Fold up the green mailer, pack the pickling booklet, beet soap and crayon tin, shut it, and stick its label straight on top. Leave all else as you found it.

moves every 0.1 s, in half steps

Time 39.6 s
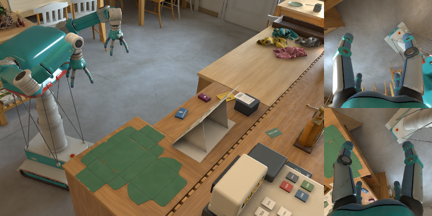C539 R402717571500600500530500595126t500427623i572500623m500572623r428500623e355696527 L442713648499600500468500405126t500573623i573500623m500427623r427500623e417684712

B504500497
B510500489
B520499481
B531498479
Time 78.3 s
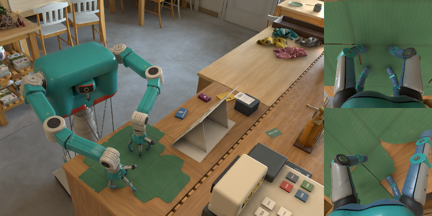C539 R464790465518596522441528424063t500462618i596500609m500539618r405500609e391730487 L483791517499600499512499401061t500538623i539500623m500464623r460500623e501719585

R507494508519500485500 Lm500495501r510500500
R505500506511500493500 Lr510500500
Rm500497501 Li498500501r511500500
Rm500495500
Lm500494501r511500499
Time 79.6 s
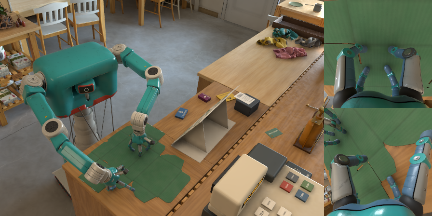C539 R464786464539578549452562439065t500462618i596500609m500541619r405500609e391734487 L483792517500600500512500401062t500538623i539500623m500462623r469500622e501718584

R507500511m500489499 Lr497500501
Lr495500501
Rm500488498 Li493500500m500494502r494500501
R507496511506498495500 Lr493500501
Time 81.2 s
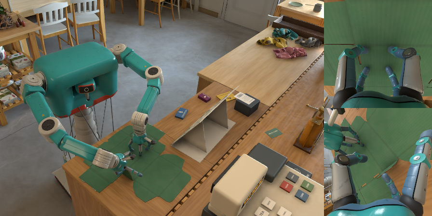C539 R472772475539577550453563439046t500462618i596500609m500522614r405500609e389730485 L484792517500600500513500401064t500538623i536500623m500461623r463500623e501718584

R536514545492500507500m500516506 Li498500500m500497502r491500502
R537520544m500516504
R537520544499500502500m500511501 Li499500500m500498502
R532528537m500508500
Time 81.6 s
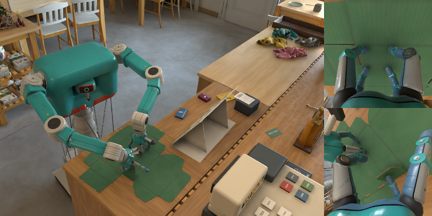C539 R480776485537580547451559436063t500462618i596500609m500538619r405500609e394731489 L484791517500600500513500401064t500538623i535500623m500461623r463500623e501719584

R526534532 Li500500501
R520538523m500503500 Li501500500r490500501
R513538515m500501500
R508526509m500499500 Lm500499502
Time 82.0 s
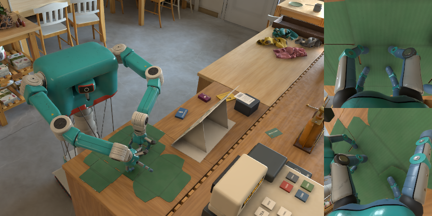C539 R484784490536580547450559437067t500462618i596500609m500542618r405500609e398734493 L484791517500600500513500401063t500538623i535500623m500461623r463500623e501719584

Rm500498500 Li502500500
R497490498500500500500m500500501
R489464489m500500502 Li502500500
R480444474499500502500 Li503500500
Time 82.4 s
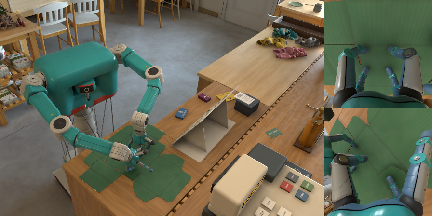C539 R483781489536581546450559436064t500462618i596500609m500539618r405500609e396733491 L484792517499600501513501401063t500538623i536500623m500462623r461500623e501719584

R474440468495500504500m500499501 Lm500499501
R474440468491500508500m500499500 Li502500500
R474440468490500510500 Lr493500501
R484456478491500508500m500499499
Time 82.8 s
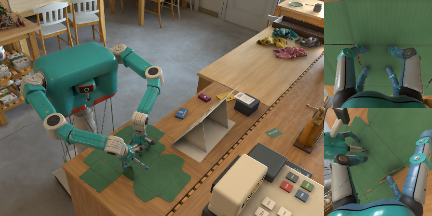C539 R477769482532585541448552433063t500462618i596500609m500539619r405500609e393725487 L484792517499600500512501401063t500538623i538500623m500461623r461500623e501719584

R493482489
R498496499
Lm500500502
Li501500501r494500502
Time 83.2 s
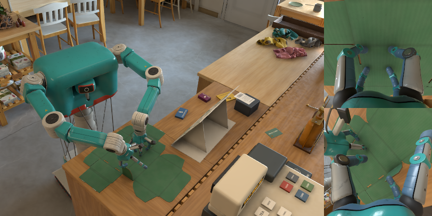C539 R476767481531587539447550432062t500462618i596500609m500538618r405500609e393723487 L484792517499600500512500401063t500538623i538500623m500461623r461500623e501719585

hold
hold
R468498508498500503500 L494504508m500500501
R434498517494498505500 L487486513r495500501
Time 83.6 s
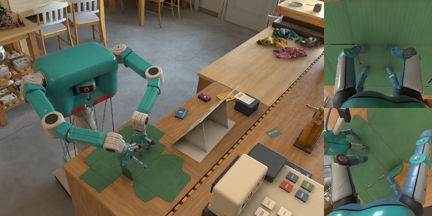C539 R474767482530587539446549431062t500462618i596500609m500538618r405500609e390724485 L483791517499600500512500401062t500538623i538500623m500463624r460500624e501718585

R400496524489498507500e392514447 L465482529e514474511
R384494532488500509500e387504453 L446482544498498499500i499500499m500500499r501500499
R377498534489500511500e384496463 L442488552r505500499
R376508536487498513500 L443494547
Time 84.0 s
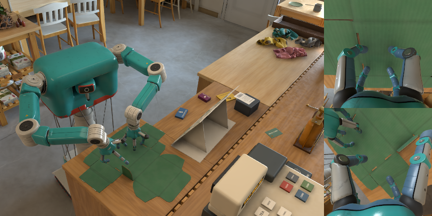C539 R451766486525592531444540427062t500462618i596500609m500538618r405500609e366725474 L474789525500600500513500401062t500538623i538500623m500462624r458500624e504713588

R386530536487498513500 L459504534
R402554535489498511500 L478516518
R419572533490498510500 L492524507
R431578530491500508500 L499528502
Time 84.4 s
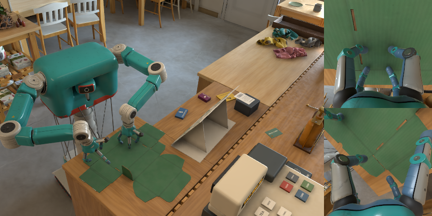C539 R430777493518596522442528424062t500462618i596500609m500538618r405500609e348726472 L468791530500600500513500401062t500538623i537500623m500462623r462500623e505714588

R452574523495500506500 L499522502
R479566511498500503500
R498542503 Li500500501r501500501
R500516500
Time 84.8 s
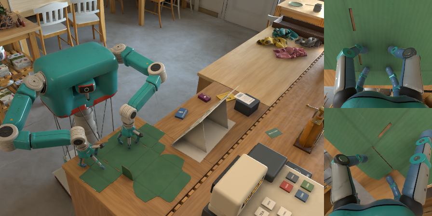C539 R423790496515597519441524423061t500462618i596500609m500537617r405500609e344732472 L468792530499600500513500401063t500538623i538500622m500462622r462500622e505714588

R500504500
hold
Rm500502502
R502500504505500496500m500503502 Lm500500502
R505498509511500493500 Li500500502
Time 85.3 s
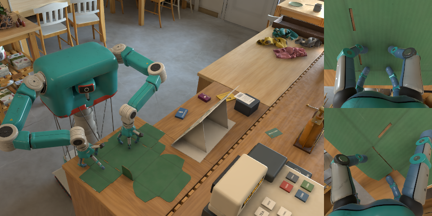C539 R423790496516597520441526423062t500462618i596500609m500537617r405500609e344732472 L468792530500600500513500401063t500538623i538500623m500462623r462500623e505714588

R506496512515500491500m500503502 Lr501500502
R506496512516500489500m500502502 Li501500502
R504494511518500486500
R502494507523500483500m500499502 Li501500501m500500501
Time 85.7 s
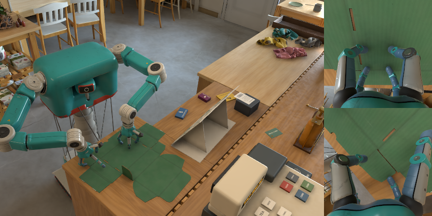C539 R424788498524592530444539427067t500462618i596500609m500543618r405500609e340733473 L468791529500600500513500401062t500538623i538500624m500462623r462500623e504714588

R499496504526498482500m500497502
R499496502527500481500m500495502
R499496502529500479500m500494502 Lr500500501
R499496502529500479500m500493501
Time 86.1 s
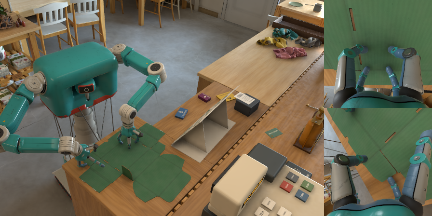C539 R423786497535582545451557435068t500462618i596500609m500543619r405500609e333736474 L468791529500600500513500401062t500538623i538500623m500462623r463500623e504714588

R500500503521500486500m500491501
Rm500490501
Rm500490501 Li501500500
Rm500490500
Rm500489500
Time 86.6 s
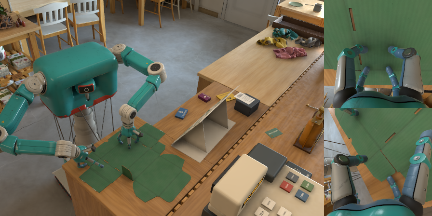C539 R423786496538578549452562438066t500462618i596500609m500541619r405500609e331737475 L468791529499600500513500401062t500538623i538500623m500462623r463500623e504714588

R507504513498498503500 Lr499500501
R511506516486498512500m500488499
R511504516483500515500
R509502512491500508500m500488499
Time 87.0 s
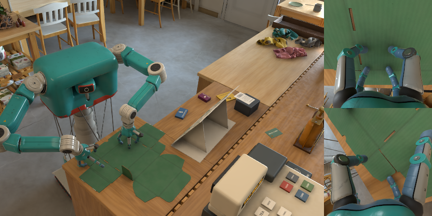C539 R423787497531586540448550431065t500462618i596500609m500541619r405500609e334735474 L468791530499600501513501401062t500538623i538500623m500462623r463500623e505714588

R505498509504500498500m500487498
R504494505517498488500m500486498
R500494503525498481500
R500492503529500479500m500485497
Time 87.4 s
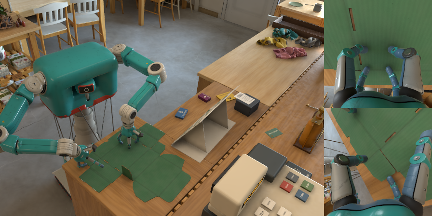C539 R423786496537579548452561437065t500462618i596500609m500541619r405500609e332736475 L468791530499600501513501401062t500538623i538500623m500462623r463500623e505714588

R502494504522500484500m500484497 Li500500501
hold
R508496509506500495500m500484497
Lr498500501
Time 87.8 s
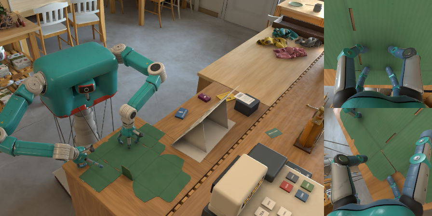C539 R422785496541574553455567441065t500462618i596500609m500540619r405500609e329739476 L468791530499600501513501401062t500538623i538500623m500462623r463500623e505714588

Rm500483497
R508494509 L502522501498498499500
R508490509506498495500m500482496
R510482510
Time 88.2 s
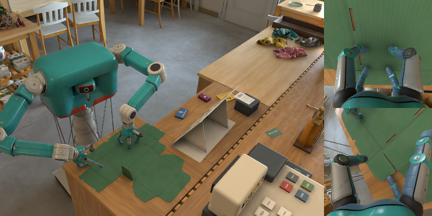C539 R422784496541573554455568442064t500462618i596500609m500540618r405500609e329739476 L468791530500600501513501401063t500538623i538500623m500462623r462500623e504714588

R510478513
R517470518m500482496
R520464523
R525460530502500497500
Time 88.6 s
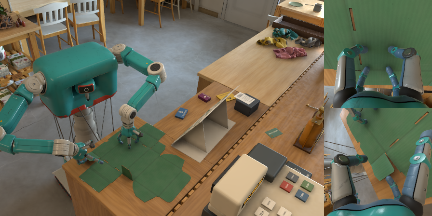C539 R423778497541574554455568442057t500462618i596500609m500533615r405500609e329736475 L468791530500600501513501401063t500538623i538500623m500462623r462500623e504714588

R529466535500500500500
R530474536499498502500m500494502e529486492
R530480533498498503500m500503504
R530486533495500504500m500508506
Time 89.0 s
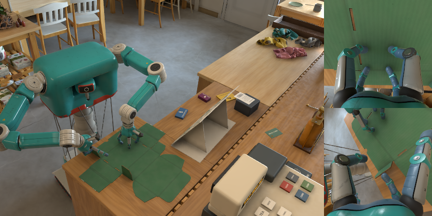C539 R429773505540576552454565440045t500462618i596500609m500520613r405500609e335733473 L468791530500600500513500401063t500538623i538500623m500462623r462500623e504714588

R530494536494500505500m500512506
R533504539492500507500t500501500m500515506
R537512544492500507500m500519506
R537514544495500504500m500515503 Lr498500502
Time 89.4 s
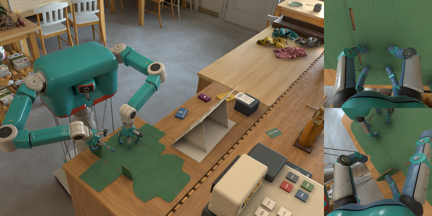C539 R436774514536580547451559436059t500463618i596500609m500535619r405500609e344733473 L468791530500600500513500401063t500538623i538500623m500462623r462500623e504714588

R535520543m500511501
R530528536m500507500
R525536530
R518538522500500500500m500502499
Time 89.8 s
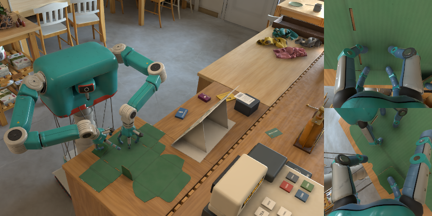C539 R442781521536581547451559436067t500463618i596500609m500544620r405500609e353737474 L468791530500600500513500401063t500538623i538500623m500462623r462500623e504714588

R513538515t500499500m500499499 Lr497500501
R508526509m500498499
Rm500498500 Lm500500501
R496490495 Lm500500501
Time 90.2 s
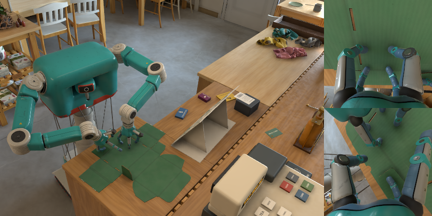C539 R443784522536581546451558435063t500462618i596500609m500538617r405500609e355739475 L468791530500600500513500401063t500538623i538500623m500462623r462500623e504714588

R488464486m500501502
R481444473499500502500 Lm500500501
R476440466495500504500m500500501 Lm500500501
R476440466492500507500m500499500 Li501500500m500499500r497500502
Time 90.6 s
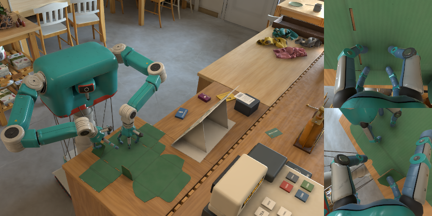C539 R438773517534583544450556434064t500462618i596500609m500540619r405500609e351733473 L468791530500600500513500401063t500538623i538500623m500462623r462500623e504714588

R476440469490500510500m500498500 Lm500499500
R484456478491500508500 Lm500500501
R493480489 Lm500500501
R500496497
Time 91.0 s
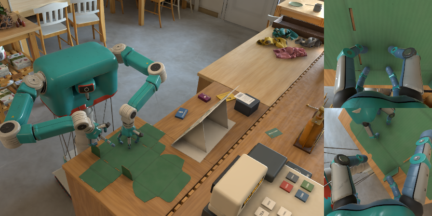C539 R435766513531586540447550431063t500462618i596500609m500538619r405500609e349726472 L468791530499600500513500401063t500538623i538500623m500462623r463500623e505714588

hold
hold
hold
Li500500501r496500502
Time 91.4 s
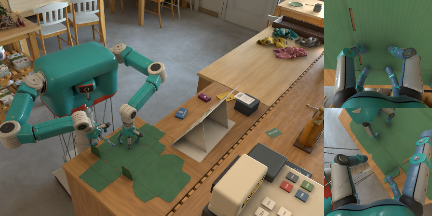C539 R435766513531586540447550431062t500462618i596500609m500538619r405500609e350726472 L468791530499600500513500401063t500538623i538500623m500462623r463500623e505714588

R501500498
hold
hold
R494492465495500504500
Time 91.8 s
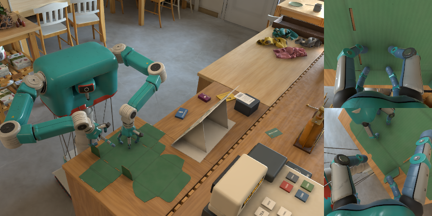C539 R435767513530587540447550431062t500462618i596500609m500538619r405500609e350726472 L468791530499600500513500401063t500538623i538500623m500462623r462500623e505714588

R489484429491500508500
R486476398486500512500
R484480384483500515500 Li500500501
R484504387485500513500
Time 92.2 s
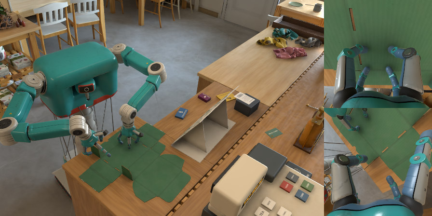C539 R432763490523593530444538427062t500462618i596500609m500538619r405500609e348721471 L468791530499600500513500401063t500538623i538500623m500462623r462500623e505714588

R488532397486500512500
R493558411487500510500
R497576419489500507500
R498584428491500505500
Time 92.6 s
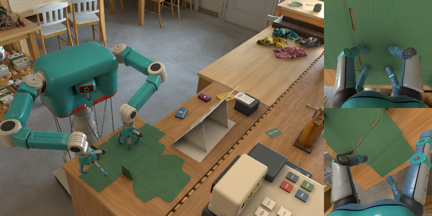C539 R431777471517596522441528424062t500462618i596500609m500538619r405500609e350724472 L468791530499600500513500401063t500538623i538500623m500462623r462500623e505714588

R498582438492500507500 Lr495500502
R501570463495500504500 Lm500500501
R501558486
R501532498
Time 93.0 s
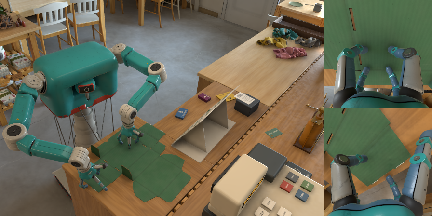C539 R431790464515597519441524423061t500462618i596500609m500536618r405500609e354731473 L468791530500600500513500401063t500538623i538500623m500462623r462500623e505714588

R502510501
hold
Rm500502501
hold
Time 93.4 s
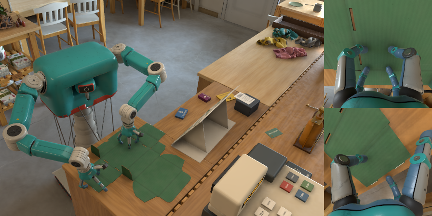C539 R431790464515597518441523423061t500462618i596500609m500536617r405500609e354731473 L468791530500600500513500401063t500538623i538500623m500462623r462500623e505714588

R505500506509500495500m500503502
R508494509516500489500
R510492510518500486500
R510492510519500485500m500502502
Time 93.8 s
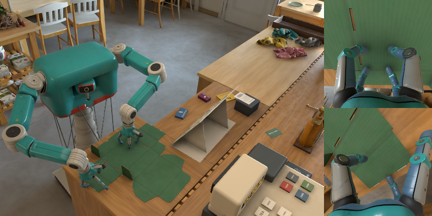C539 R433789466521594528443535426063t500462618i596500609m500539618r405500609e353732473 L468791530500600500513500401063t500538623i538500623m500462623r463500623e505714588

R506490505521500483500
R503490502525500481500
R500492500527500478500m500497501
R498494499527500478500m500495500 Lr494500501
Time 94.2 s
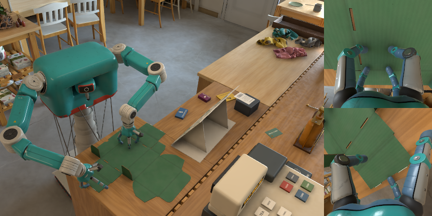C539 R432786466533584542448554433067t500462618i596500609m500543619r405500609e350735473 L468791530500600500513500401063t500538623i538500623m500462623r463500623e505714588

R500494497527500478500m500494500
R501494498526500480500m500493500
R503496502518500486500m500493500
Rm500492500
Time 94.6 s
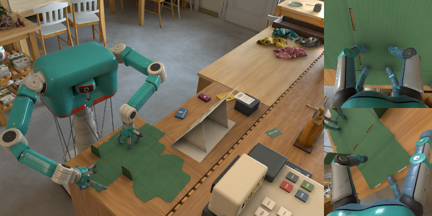C539 R432785465542574552454567441066t500462618i596500609m500542619r405500609e348739474 L468791530500600500513500401063t500538623i538500623m500462623r462500623e504714588

R507500508504498498500m500491499
Lr494500502
Rm500490499
R507496508508498493500m500490499
R507494508512498491500m500489499
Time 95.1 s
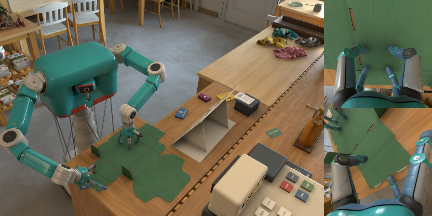C539 R431785464542573554455568442066t500462618i596500609m500541618r405500609e348740474 L468791530500600500513500401063t500538623i538500623m500462623r462500623e504714588

R507492508506500495500
R510490510502500501500m500487499
R509484512
R510480513501498498500m500486498
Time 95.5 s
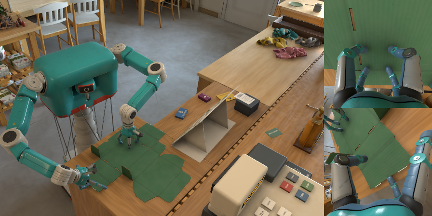C539 R432784464542573554455568443067t500462618i596500609m500542619r405500609e348739474 L468791530500600500513500401063t500538623i538500623m500462623r462500623e504714588

R512472514m500485498
R514468518m500484497
R517466521m500483497
R520466523m500482497e502484497
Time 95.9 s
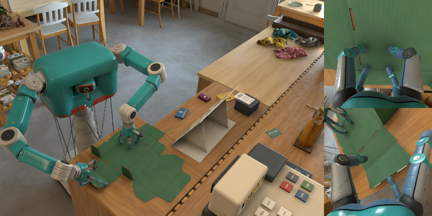C539 R432778466542573553455568442065t500462618i596500609m500540618r405500609e347736473 L468791530500600500513500401063t500538623i538500623m500462623r462500623e504714588

R520468526
R522468527 Lr493500502
R524466528
R525458527m500507502
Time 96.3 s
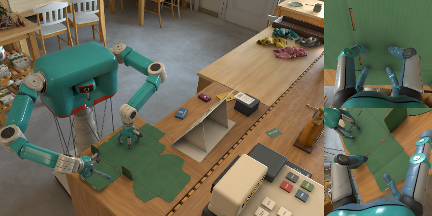C539 R436771471542572555456569442049t500462618i596500609m500525616r405500609e348733473 L468791530500600500513500401063t500538623i538500623m500462623r462500623e504714588

R527456531500500500500m500511502
R530458536498500503500m500512502
R534462541498500503500
R537466544498500503500t500501500
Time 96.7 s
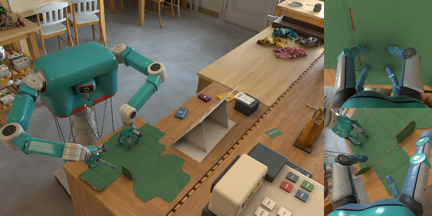C539 R442763479541574554455568441060t500462618i596500609m500536618r405500609e352729472 L468791530500600500513500401063t500538623i538500623m500462623r462500623e504714588

R539476545495500504500
R539482548492500507500
R540488549491500508500
R540488546489500507500t500499500
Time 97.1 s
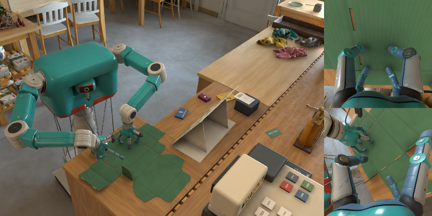C539 R450759489538578550452562438061t500463618i596500609m500537618r405500609e359726473 L468791530500600500513500401063t500538623i538500623m500462623r462500623e504714588

R527470531484500511500
R512450514479500517500
R506438505477500520500
R504444501478502518500
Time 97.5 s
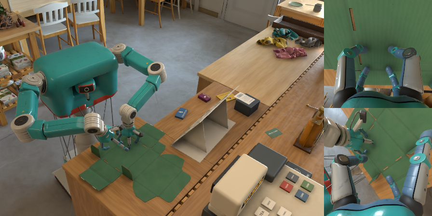C539 R454750494529588538446548430062t500462618i596500609m500537618r405500609e367716474 L468791530500600500513500401063t500538623i538500623m500462623r462500623e504714588

R503466500486500512500 Li501500500
R500490500495500504500
hold
R501498498
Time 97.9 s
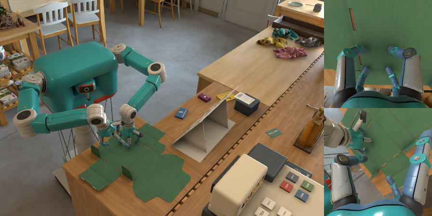C539 R454746494525592532444540428062t500462618i596500609m500537618r405500609e370712475 L468791530499600500513500401063t500538623i538500623m500462623r462500623e505714588

R499500494
R484514478503500500500 Lm500501502
R466532456505500496500 Li501500501r492500502
R449548435506500495500
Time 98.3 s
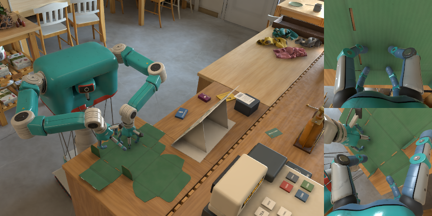C539 R451749489526591533444542428062t500462618i596500609m500537618r405500609e366714474 L468791530499600500513501401063t500538623i538500623m500462623r462500623e504714588

R439558422508500493500
R435564417509500495500
R437566421509500495500
R446572433508500493500
